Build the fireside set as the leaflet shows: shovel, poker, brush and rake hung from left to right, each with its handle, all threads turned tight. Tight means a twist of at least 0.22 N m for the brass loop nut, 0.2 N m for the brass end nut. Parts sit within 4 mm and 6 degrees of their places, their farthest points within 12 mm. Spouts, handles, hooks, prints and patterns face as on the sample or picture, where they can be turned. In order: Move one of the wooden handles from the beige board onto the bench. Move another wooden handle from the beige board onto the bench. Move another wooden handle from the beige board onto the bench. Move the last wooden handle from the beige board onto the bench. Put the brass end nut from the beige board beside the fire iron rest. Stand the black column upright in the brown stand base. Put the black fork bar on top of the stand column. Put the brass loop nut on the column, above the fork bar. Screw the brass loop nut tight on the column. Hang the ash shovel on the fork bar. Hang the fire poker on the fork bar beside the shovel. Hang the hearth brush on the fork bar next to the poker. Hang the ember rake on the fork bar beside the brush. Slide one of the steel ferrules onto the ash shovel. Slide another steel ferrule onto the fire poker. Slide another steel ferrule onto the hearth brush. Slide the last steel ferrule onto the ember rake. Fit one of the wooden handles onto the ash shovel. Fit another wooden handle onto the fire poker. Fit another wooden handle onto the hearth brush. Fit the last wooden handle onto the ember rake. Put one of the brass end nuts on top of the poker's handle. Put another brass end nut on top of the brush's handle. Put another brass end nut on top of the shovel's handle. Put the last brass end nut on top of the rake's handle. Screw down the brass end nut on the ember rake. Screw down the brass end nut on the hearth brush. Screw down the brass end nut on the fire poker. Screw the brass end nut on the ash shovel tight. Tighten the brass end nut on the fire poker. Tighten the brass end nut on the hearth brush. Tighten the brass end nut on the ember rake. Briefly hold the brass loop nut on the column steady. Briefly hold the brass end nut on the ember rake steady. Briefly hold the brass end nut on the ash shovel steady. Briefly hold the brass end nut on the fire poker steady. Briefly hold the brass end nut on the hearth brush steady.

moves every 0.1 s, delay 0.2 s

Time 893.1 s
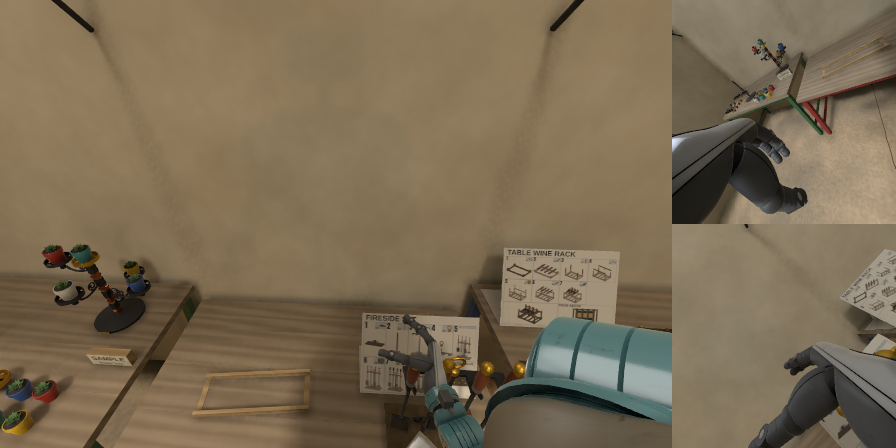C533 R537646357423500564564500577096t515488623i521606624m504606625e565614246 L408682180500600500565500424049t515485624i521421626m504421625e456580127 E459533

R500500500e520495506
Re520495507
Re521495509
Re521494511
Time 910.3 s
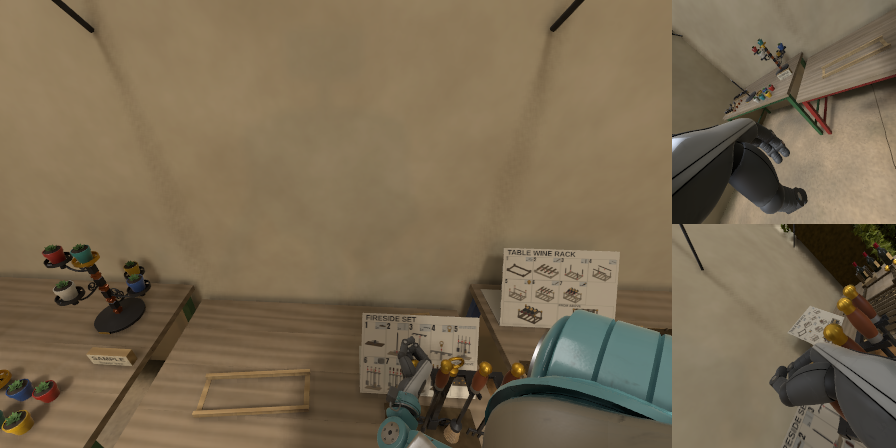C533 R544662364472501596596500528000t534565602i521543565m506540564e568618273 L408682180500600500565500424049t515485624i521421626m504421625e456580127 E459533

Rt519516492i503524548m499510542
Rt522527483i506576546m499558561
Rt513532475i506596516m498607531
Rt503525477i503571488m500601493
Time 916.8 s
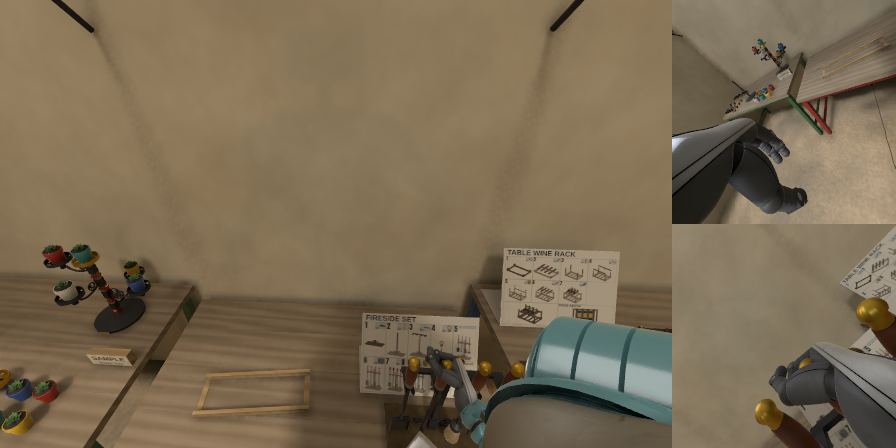C533 R553663353413500550550500587000t535565602i520539567m505539564e596602283 L408682180500600500565500424049t515485624i521421626m504421625e456580127 E459533

R505501508500525500500
R506500507500526500500i501504493
R506500507500526500500i501505493e478516483
R507500508501526500500e474517488
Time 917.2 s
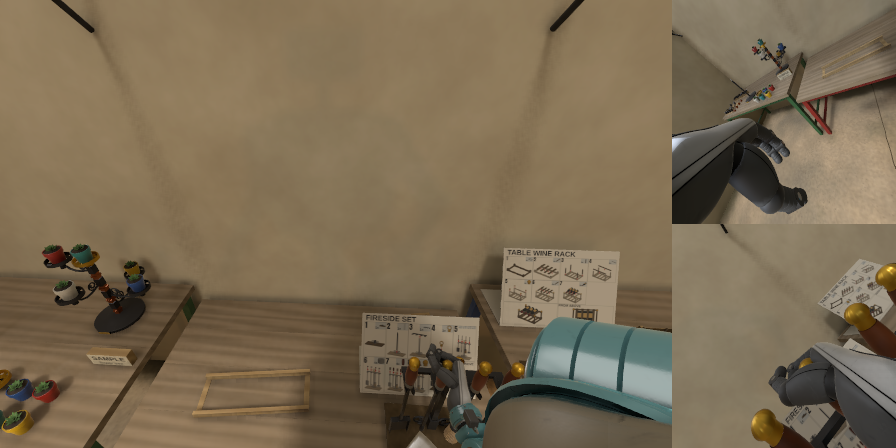C533 R556663357431501572572500569000t535564602i520539566m506539563e593605276 L408682180500600500565500424049t515485624i521421626m504421625e456580127 E459533

R508500507501526500500i501506493m499502499
R508500506500526500500
R508500505500526500500i501507493m499503500
R509500504500526500500m500503500
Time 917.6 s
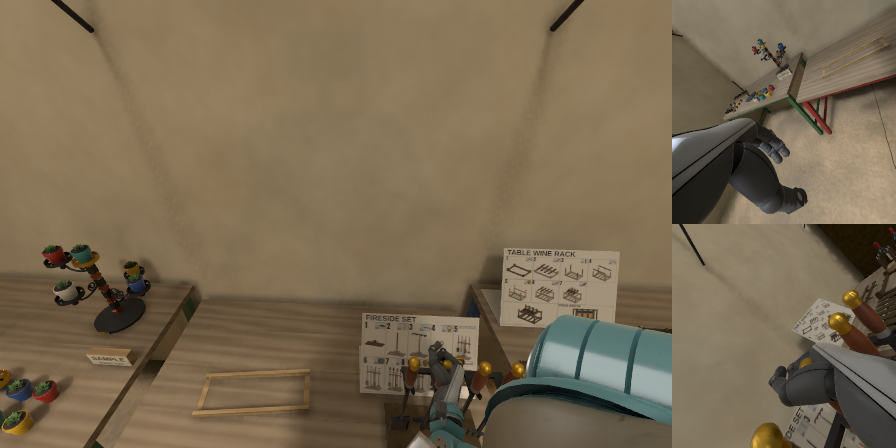C533 R560663361462500593593500538000t535564602i520539565m505540563e582612270 L408682180500600500565500424049t515485624i521421626m504421625e456580127 E459533

R509500503500526500500e468513508
R509500503501526499500i501508494m500503501e471510517
R510500502501526499500e469509520
R509501501500524500500e469507518
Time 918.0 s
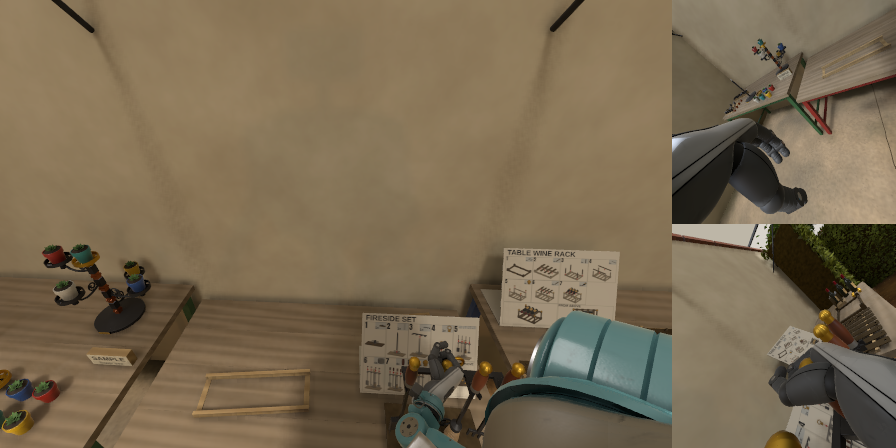C533 R565663362498501600600501502000t535564602i520539565m506540563e569618270 L408682180500600500565500424049t515485624i521421626m504421625e456580127 E459533

R506501500500516500500i502508495
hold
hold
hold
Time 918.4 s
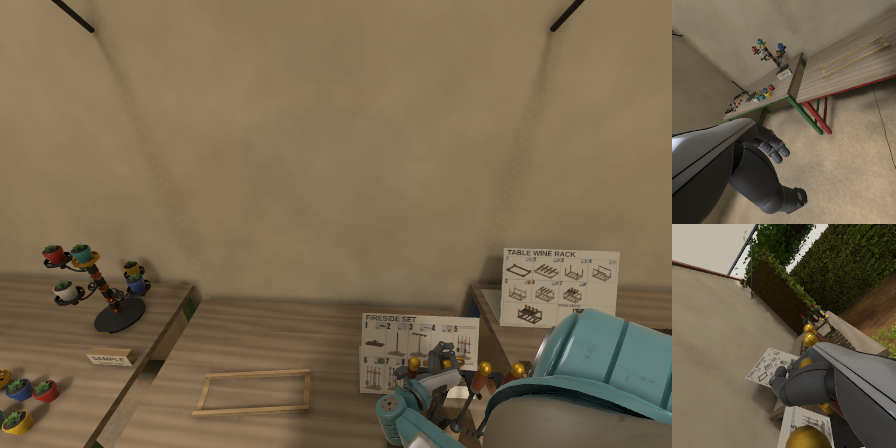C533 R569663362525501597597500475000t535564602i520539564m506541564e559621275 L408682180500600500565500424049t515485624i521421626m504421625e456580127 E459533

R500500501501500499500
R498500500501495500500
R495500500501489500500
R494500500501486500500i501508495m499501500
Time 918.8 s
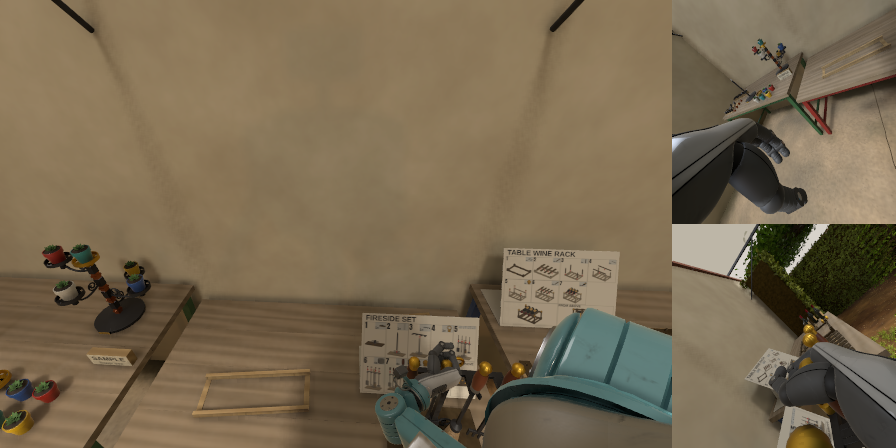C533 R569663363524501597597500476000t535564602i520539564m506541564e559621276 L408682180500600500565500424049t515485624i521421626m504421625e456580127 E459533

R495500500501487500500i501508495
R497500500501491499500
hold
hold
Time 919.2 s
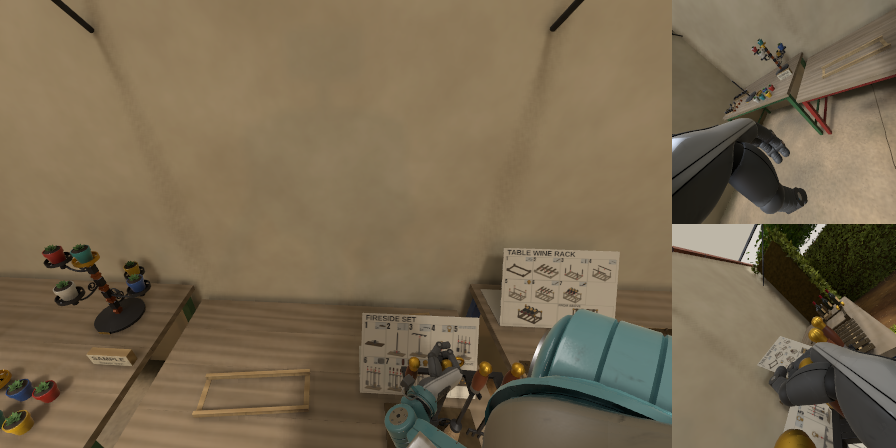C533 R566663363507501600600500493000t535565602i520540565m505541565e565619272 L408682180500600500565500424049t515485624i521421626m504421625e455580127 E459533

Ri500501499m500499499
Rt505504499i500499510m500498504
Rt517515493i502520543m500505536
Rt522525485i507568550m499549561
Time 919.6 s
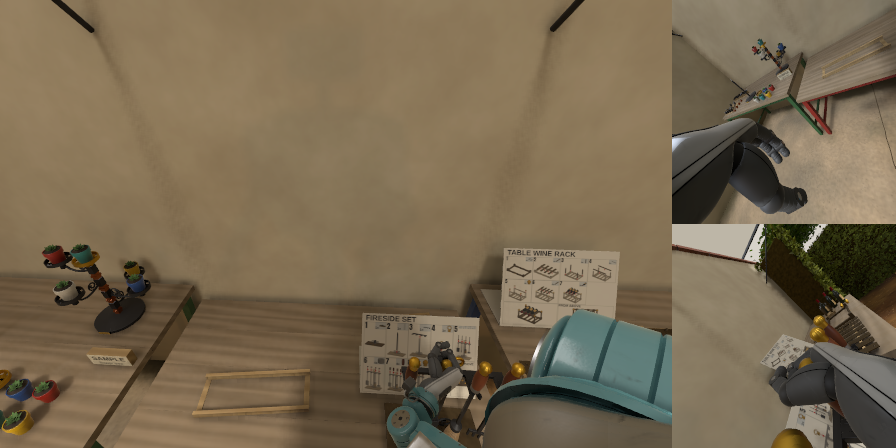C533 R566663363505501600600500495000t535565602i520539567m505540565e566619272 L408682180500600500565500424049t515485624i521421626m504421625e456580127 E459533

Rt516532476i506596522m499600541
Rt505526476i504578492m499600504
Rt496516484m500565476
Rt495507494i500513489m500520486
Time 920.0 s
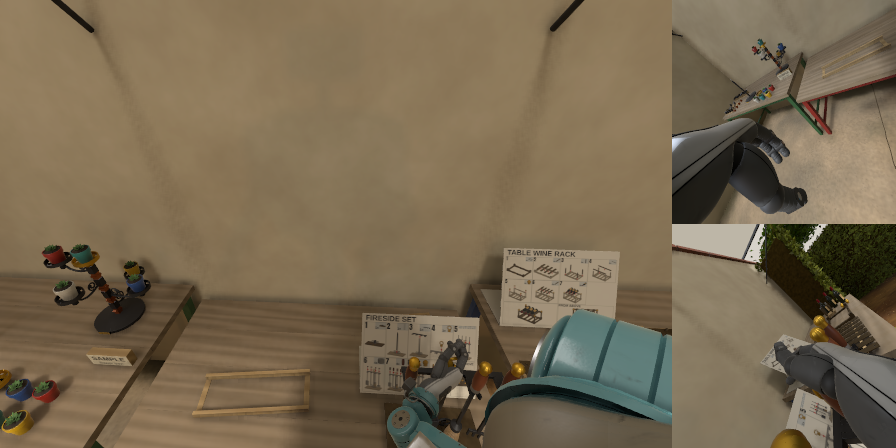C533 R566663363505500600600500495007t562592585i526618616m504610628e566619272 L408682180500600500565500424049t515485624i521421626m504421625e456580127 E459533

Ri499497501m500500499
R500501500t501499501i498474510m501479512
Rt500498502i497452508m501456511
Rt506493505i498454499m501447501
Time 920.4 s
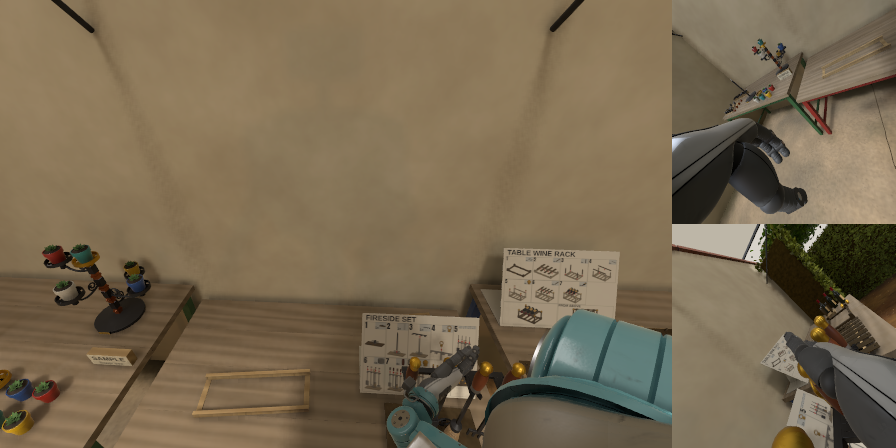C533 R566663363505501600600499495022t559603574i526635605m504644610e566619272 L408682180500600500565500424049t515485624i521421626m504421625e456580127 E459533

Rt506495504i499470492m500460492
Rt505496502
Rt501498501
Rt500499501
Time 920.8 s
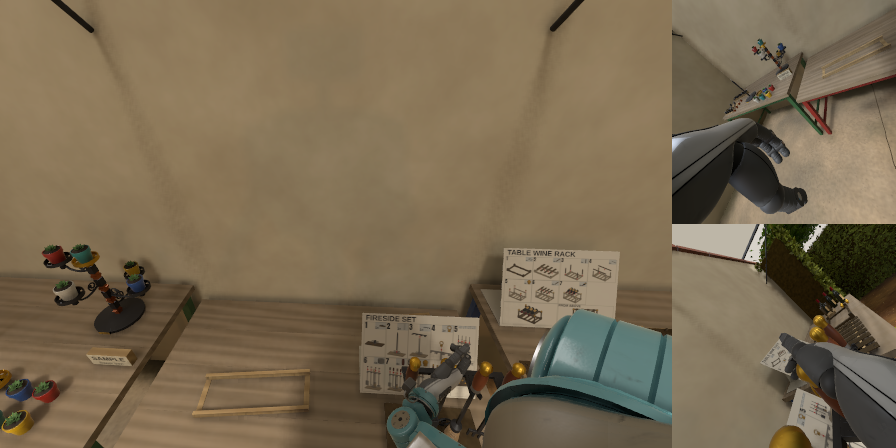C533 R566663363505500600600500495000t564597579i523582606m505587613e566619272 L408682180500600500565500424049t515485624i521421626m504421625e456580127 E459533

R499500500500498500500
R494499498500485500500
R489499495500471500500
R487500491500464500500e548479498
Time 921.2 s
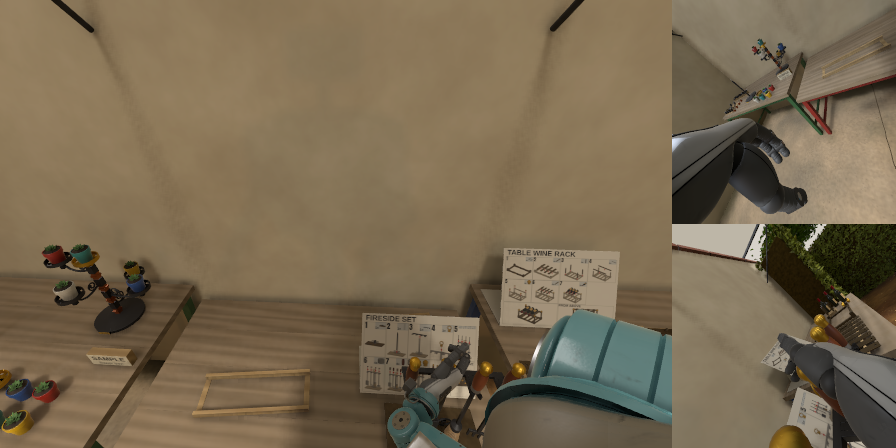C533 R565663362501500600600500499000t565596580i523580605m505584611e566619272 L408682180500600500565500424049t515485624i521421626m504421625e456580127 E459533

R488501489500462500500e547476508
R489501490500462500500e542475516
R491501492500462500500
R492500492500463500500
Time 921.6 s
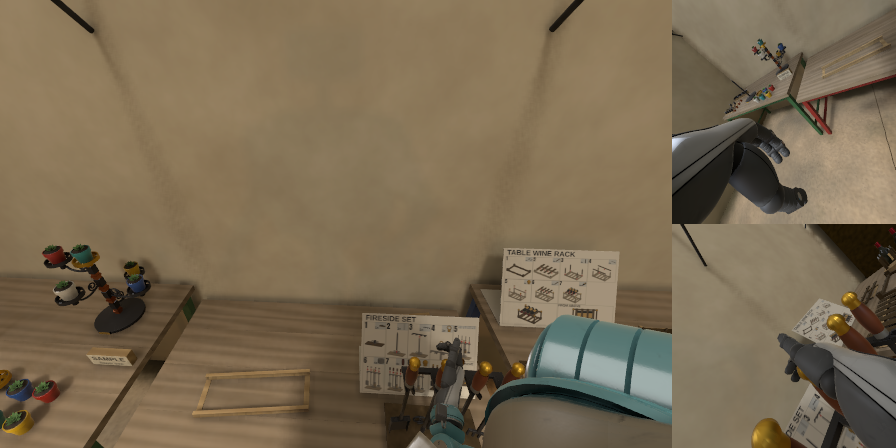C533 R558663358451500587587500549000t565596580i523580605m505584611e584611271 L408682180500600500565500424049t515485624i521421626m504421625e455580127 E459533

R494500492500465500500
R497500495499478500500
hold
R499500499500499501500
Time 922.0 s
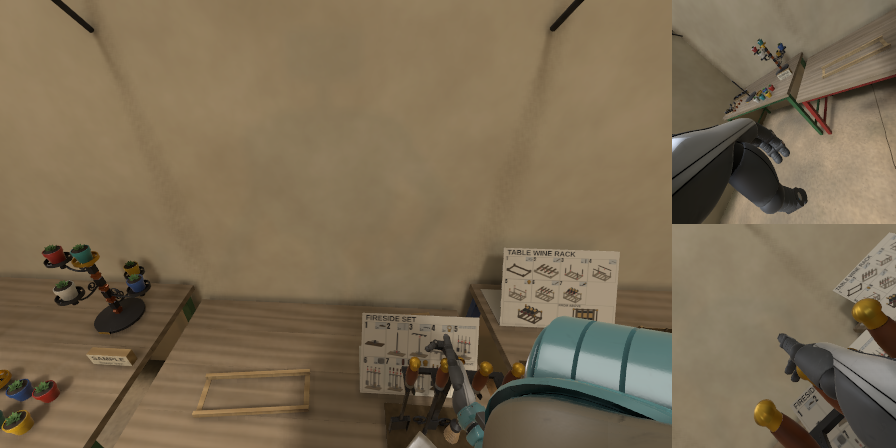C533 R554663354415500552552499585000t565596580i523580605m505584611e595602282 L408682180500600500565500424049t515485624i521421626m504421625e455580127 E459533

hold
hold
Rt499500499
hold
R499500501
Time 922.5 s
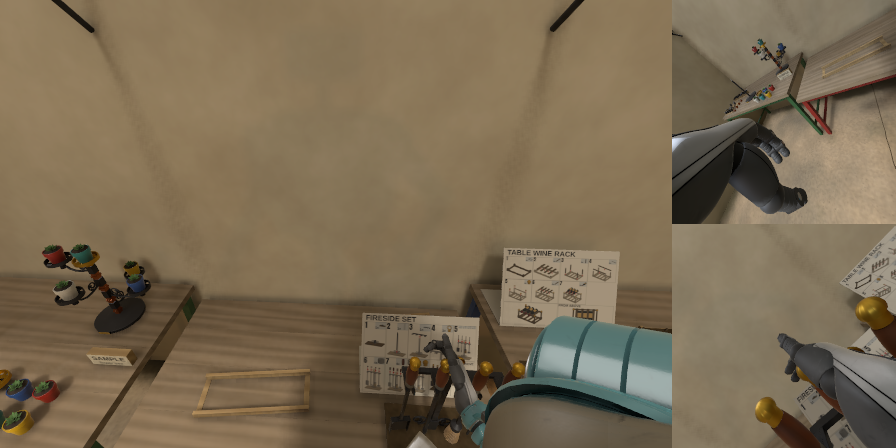C533 R553663353413500550550500587000t565596580i523580605m505584611e596601284 L408682180500600500565500424049t515485624i521421626m504421625e456580127 E459533

Rt501500500
hold
hold
Ri500503502m500501500
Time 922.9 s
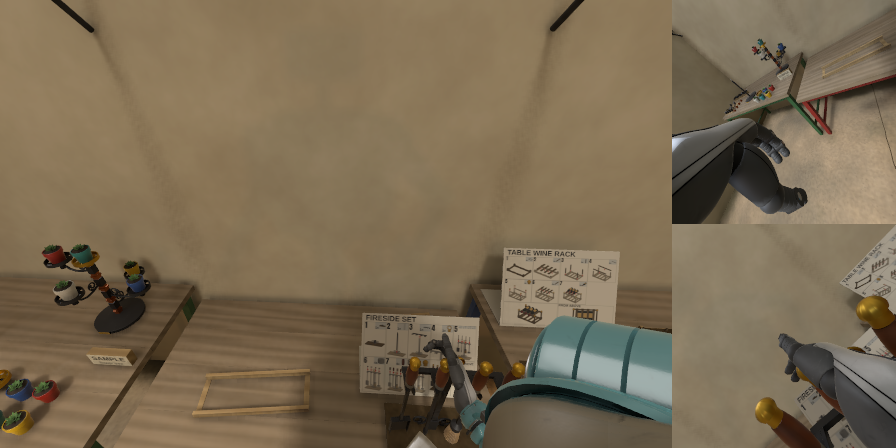C533 R553663353413500550550500587000t564596579i523580605m505584611e595602284 L408682180500600500565500424049t515485624i521421626m504421625e456580127 E459533

Rt498502499i501518508m500510505
Rt495505497i502537508m500532509
Rt494506496i503549496m500554499
Rt494506496i502538489m500553486
Rt499502498i501521487m500530487
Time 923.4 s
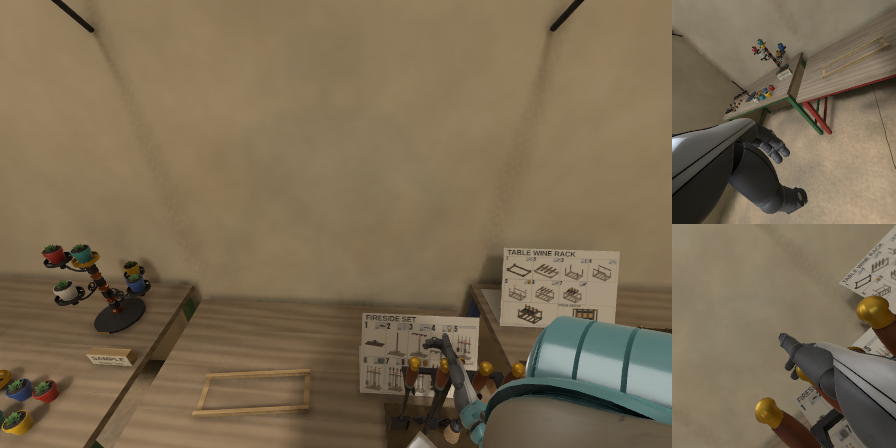C533 R553663353413500550550500587000t563597578i524600614m505598618e595602284 L408682180500600500565500424049t515485624i521421626m504421625e456580127 E459533

Rt496502499i500509492m500512491
Rt500500501i500497502m500502498
Rt501494506i498457518m500481512
Rt499483516i495413501m500424516
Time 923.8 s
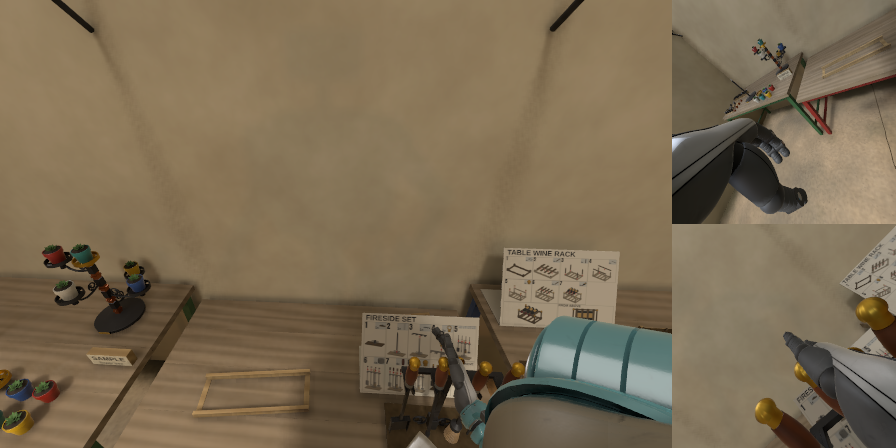C533 R553663353413500550550500587027t559602575i526639601m505649607e596601284 L408682180500600500565500424049t515485624i521421626m504421625e456580127 E459533

Rt489474522i495415463m501396478
Rt476473519i497450449m501420443
Rt479480511
Rt487490503
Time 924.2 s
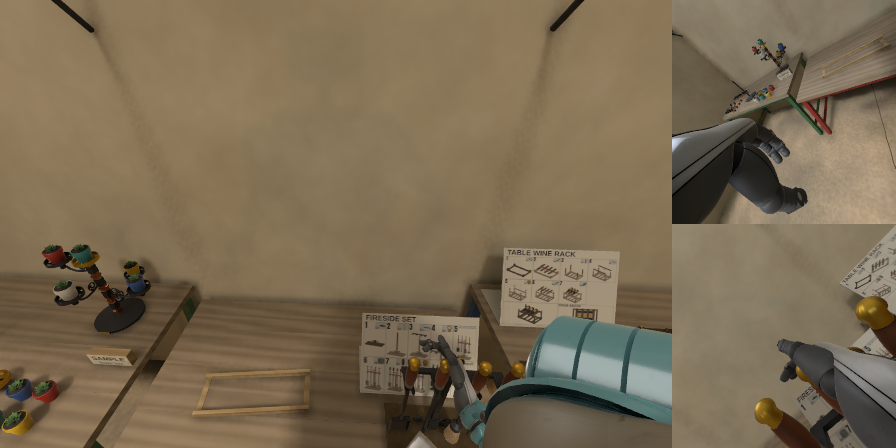C533 R553663353413500550550500587000t556587591i522554602m504572619e595602284 L408682180500600500565500424049t515485624i521421626m504421625e456580127 E459533

Rt496495501i500500495m500501493
Rt499496501i500500495m500500497
R501500502500505500500t500497502i500501494m500501498
R503500506500515500500t500498501i500501494m500501498
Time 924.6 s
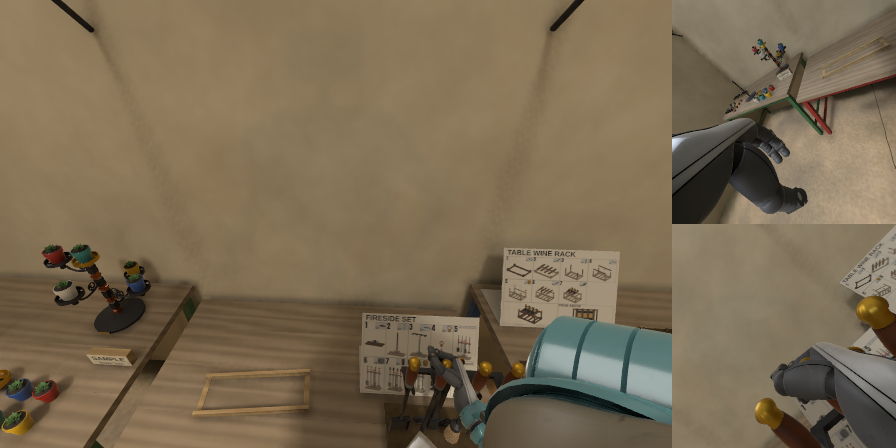C533 R553663353413500550550500587000t535568601i520540570m506539566e595602284 L408682180500600500565500424049t515485624i521421626m504421625e456580127 E459533

R504500507500523499500i500501493
R505500507500526499500i501502493m500502498
R506500508500526500500
R507500508500525500500i501503493e479515486
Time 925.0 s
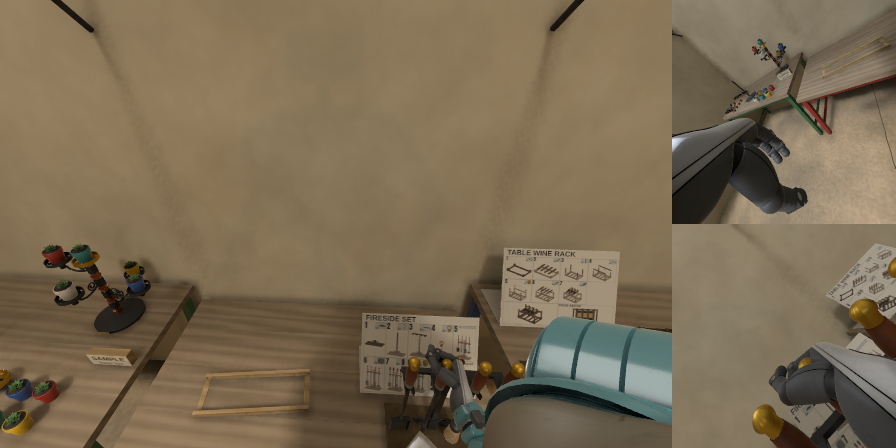C533 R554663356424500565565500576000t535565602i520539567m506539564e593604279 L408682180500600500565500424049t515485624i521421626m504421625e456580127 E459533

R507500507500525500500i501504494e477515489
R507500507500526500500t499501499i501505494m499503500
R508500506500526500500
R509500505500526500500i501506495
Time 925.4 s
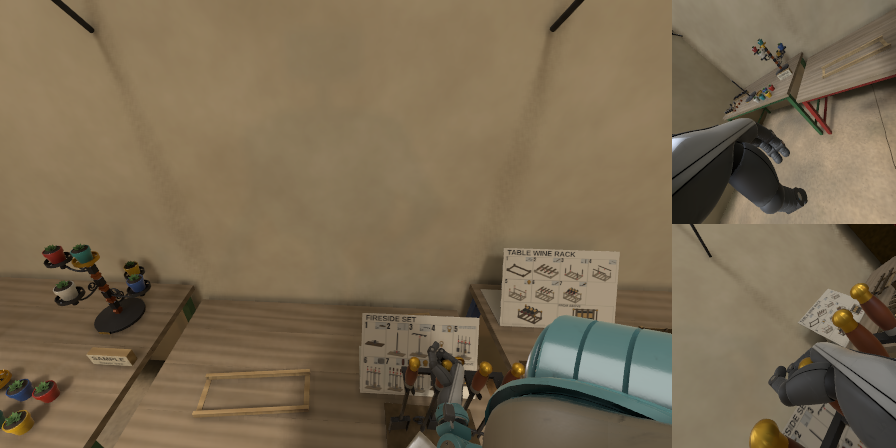C533 R559663360453500588588500547000t535564603i520538565m506539563e585610272 L408682180500600500565500424049t515485624i521421626m504421625e456580127 E459533

R509500504501526499500i501507495
R509500503501527499500
R509500502500527500500i501508496
R509500501500527500500
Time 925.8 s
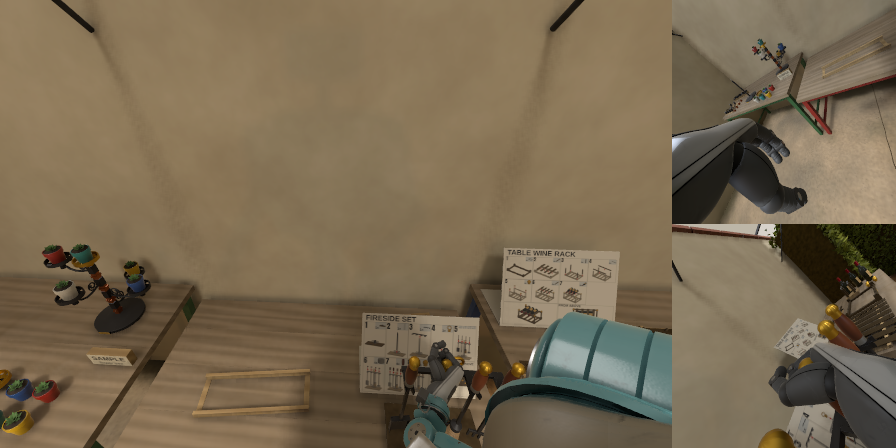C533 R564663363488500599599500512000t535564602i520538563m505540563e572617270 L408682180500600500565500424049t515485624i521421626m504421625e456580127 E459533

R507500500500521500500i502509496m500503501
R503500500501512500500
R501500500
hold
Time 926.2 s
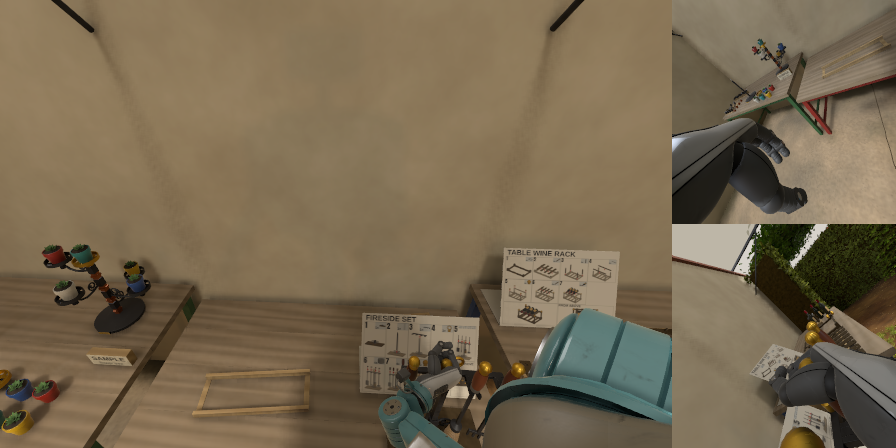C533 R569663363521501598598500479000t535564602i520539563m505540563e559621274 L408682180500600500565500424049t515485624i521421626m504421625e456580127 E459533

hold
Ri502509497
R498500500501497499500
R495500500501490499500e515497496
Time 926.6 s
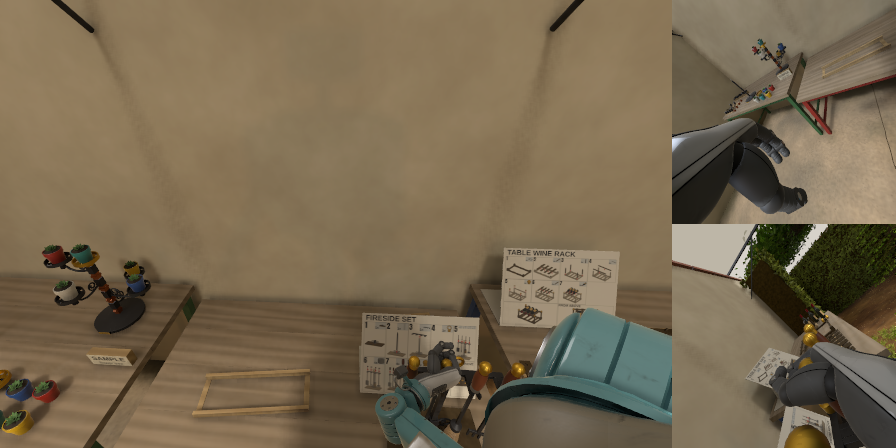C533 R569663363524501597597500476000t535565602i520539564m506540564e558621275 L408682180500600500565500424049t515485624i521421626m504421625e456580127 E459533

R494500500501485500500m499502499
R493500500501482500500m499502498
R493500499501481500500
R493500498500481500500
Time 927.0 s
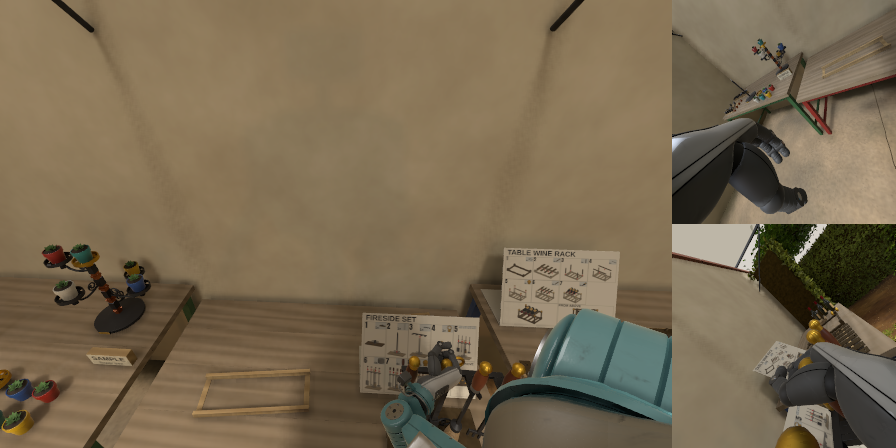C533 R567663363512501599599500488000t535565602i521540565m506541565e563620273 L408682180500600500565500424049t515485624i521421626m504421625e456580127 E459533

R492500498500481500500i501508494m500501497
R493500498501481500500
R495500498500485500500
Ri502507494
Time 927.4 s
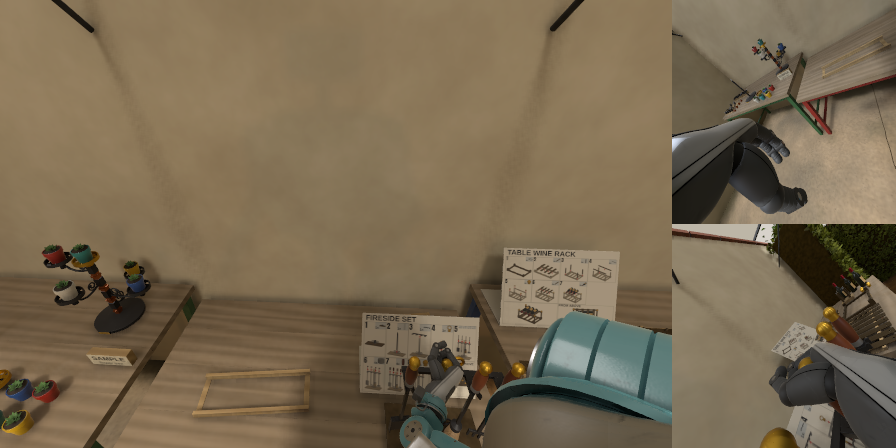C533 R563663362484501599599500516000t535565602i520541566m505541565e573616270 L408682180500600500565500424049t515485624i521421626m504421625e456580127 E459533

Rm500501498
hold
Ri501507493
Rt502502500i500499503m500500501
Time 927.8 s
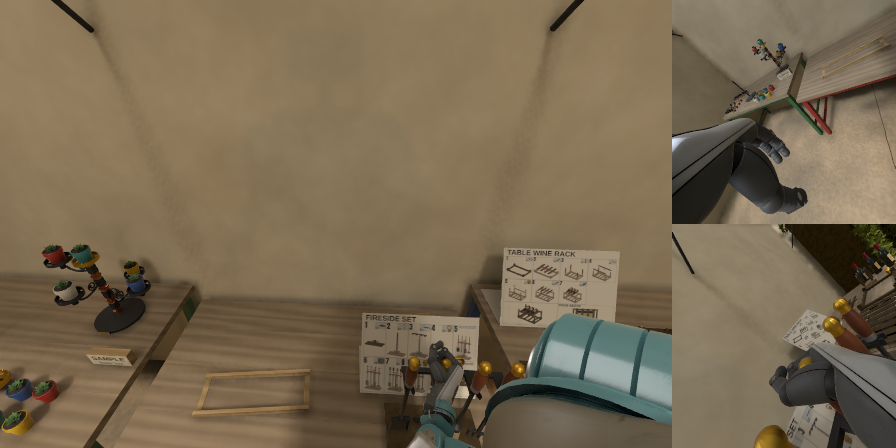C533 R561663362471501596596500529000t535565602i520540566m505540564e578614270 L408682180500600500565500424049t515485624i521421626m504421625e455580127 E459533

Rt512509497i501505529m500498517
Rt521520489i504544553m499523553
Rt520529480i507588537m499579557
Rt510530475i505593503m499611519
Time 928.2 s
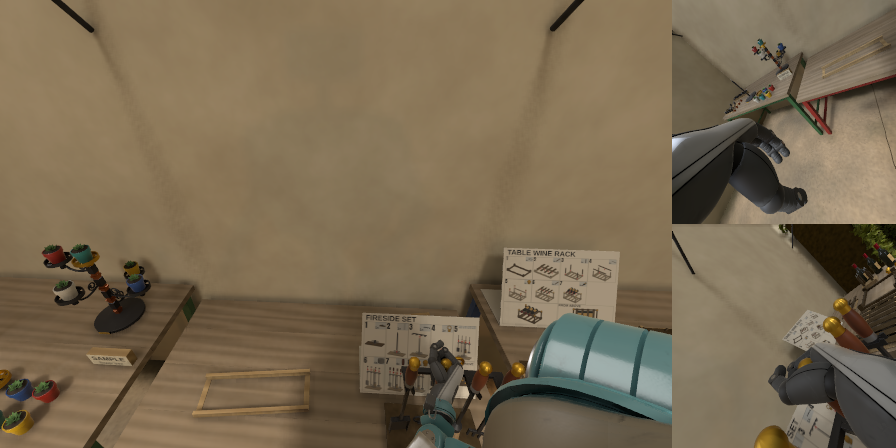C533 R561663362471501596596500529000t539566602i521539573m506538568e578614270 L408682180500600500565500424049t515485624i521421626m504421625e456580127 E459533

Rt498522480i503557482m500588485
Rt494513487
Rt497505495i500501498m500510491
Rt501500500i499484509m500492505
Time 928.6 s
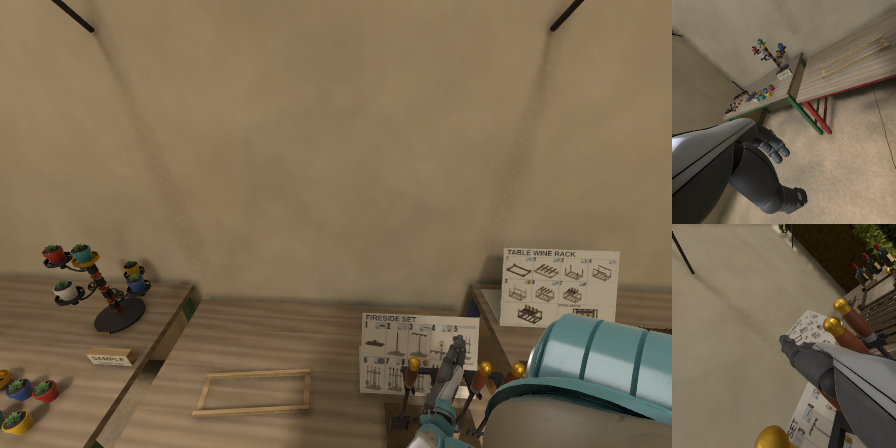C533 R561663362471501596596500529023t560600577i526634606m504641614e578614270 L408682180500600500565500424049t515485624i521421626m504421625e456580127 E459533

Rt501498503i498461510m500467515
Rt503495505i497452502m500446510
Rt509492505i498463494m500450500
Rt505495503i499482493
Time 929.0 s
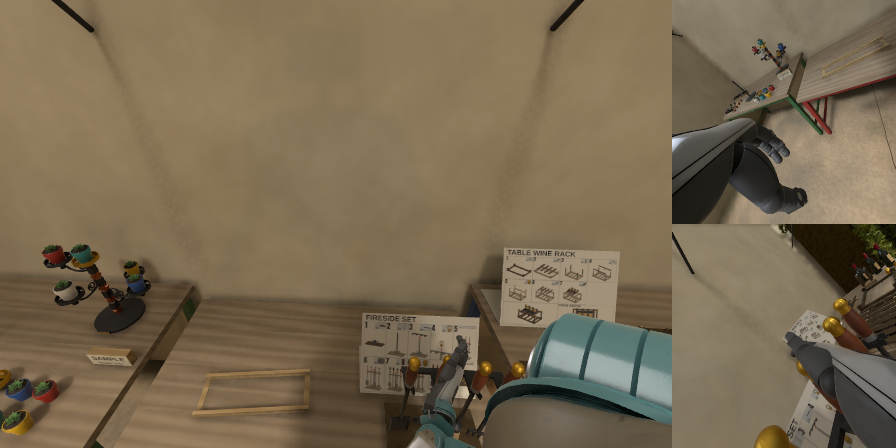C533 R561663362472501596596500528009t557603574i525618612m505637614e578614270 L408682180500600500565500424049t515485624i521421626m504421625e456580127 E459533

Rt502498501i500493496m500489496
Rt501498501m500495496
Ri500499499
R499496498
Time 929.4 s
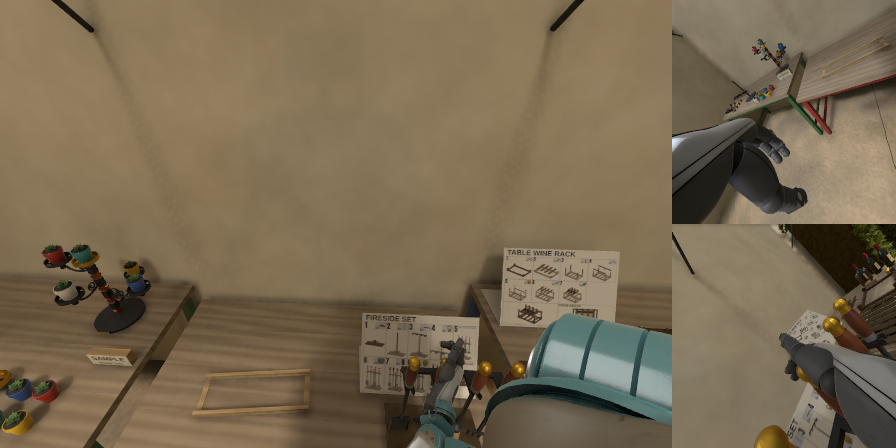C533 R561663362471501596596500529000t563597579i523581606m505587614e578614270 L408682180500600500565500424049t515485624i521421626m504421625e456580127 E459533

R498487496
R498476495
R499464497501499500500e522486488
R504464497501495500500
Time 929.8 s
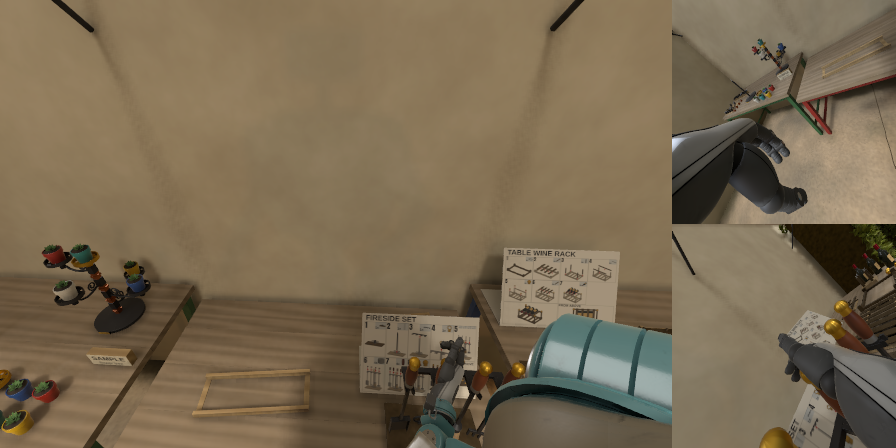C533 R561660361471501596596500529000t564595580i523580605m505584611e580613268 L408682180500600500565500424049t515485624i521421626m504421625e456580127 E459533

R511475495500488500500
R516488493500483500500
R517496492500480501500
R516499492500480501500
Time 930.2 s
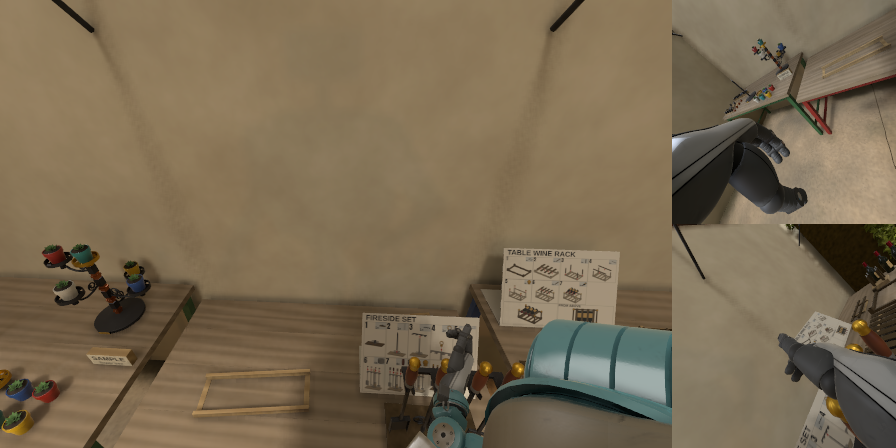C533 R562647359464501593593500536000t564595580i523580605m505584611e591606264 L408682180500600500565500424049t515485624i521421626m504421625e456580127 E459533

R516499493501481500500
R516500493501481500500
R516500493500480500500
R516500493500480500500
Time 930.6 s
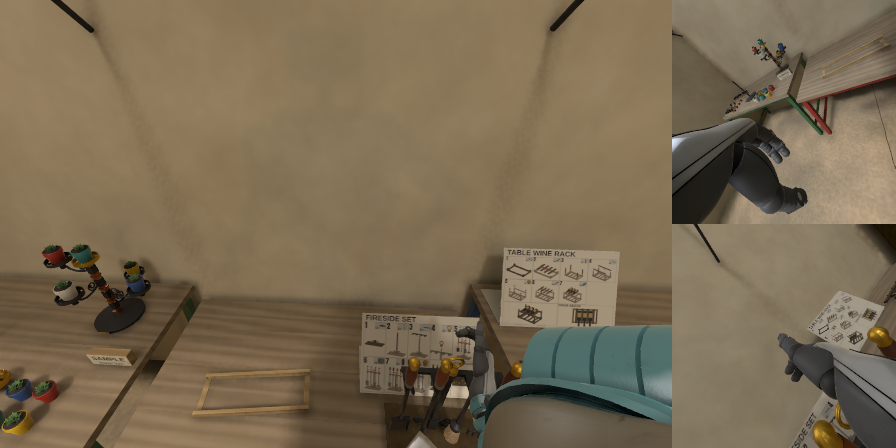C533 R568646355439500579579500561000t564595580i523580605m505584611e604593269 L408682180500600500565500424049t515485624i521421626m504421625e455580127 E459533

R516500494500481500500
R513507495500484500500
R509519496500489500500
R505527498500494500500
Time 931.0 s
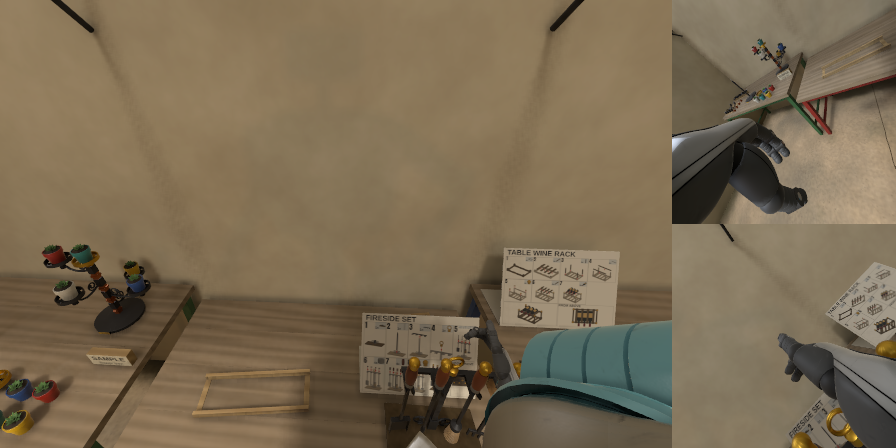C533 R574646351419500558558500581000t564595580i523580605m505584611e610585278 L408682180500600500565500424049t515485624i521421626m504421625e455580127 E459533

R502531500
R499528502
R497521504
R498513504
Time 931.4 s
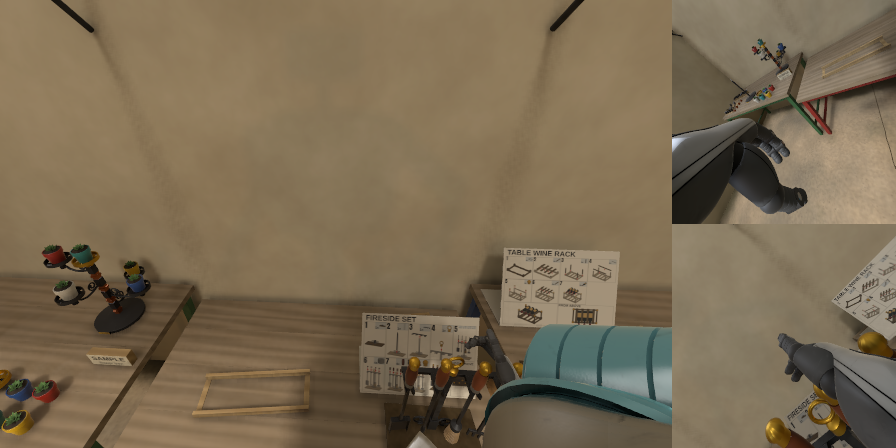C533 R577656350413500548548500587000t564595580i523580605m505584611e604593281 L408682180500600500565500424049t515485624i521421626m504421625e455580127 E459533

R499506503
hold
R500500500
hold
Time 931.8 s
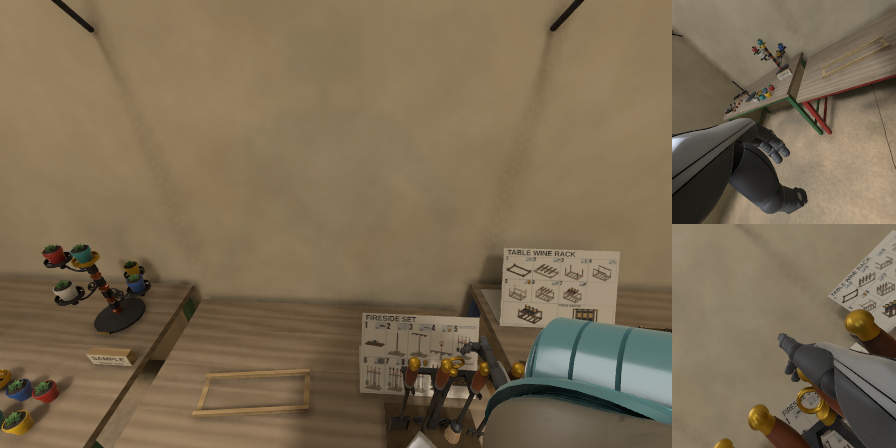C533 R576662351413500549549500587000t564595580i523580605m505584611e597600283 L408682180500600500565500424049t515485624i521421626m504421625e456580127 E459533

hold
Ri500501501
Rt499501499i500507504m500503503
Rt497504498i501528509m500520509
Rt498504497i502545503m500542508
Rt494506496i503550488m500556492
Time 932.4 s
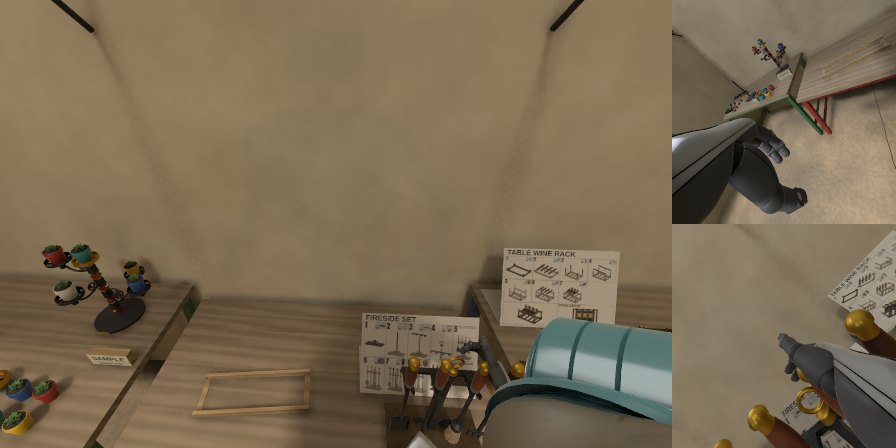C533 R576662351413500549549500587000t564596579i523585608m505587613e597600283 L408682180500600500565500424049t515485624i521421626m504421625e456580127 E459533

Ri502533484m500543485
Rt496503499i501516488m500521487
Rt498502499i500502498m500507494
Rt500499501i500483512m500496504
